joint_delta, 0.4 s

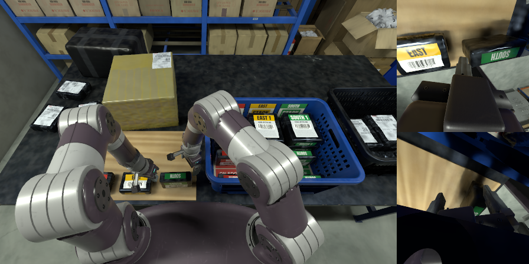R joints -34 42 34 86 15 16 76, 380 41 113, -1 8 -100, -84 -54 -4, 93. L joints 13 9 78 85 55 16 -80, 313 197 110, 2 -22 -97, -23 -95 21, 0. Torso joints 819. Base. Head 0 55. Camera 14 2 904, 57 0 -82, 0 -100 0

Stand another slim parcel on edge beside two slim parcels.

R490487510527510475537500 L523498481518476504501500 B500500500
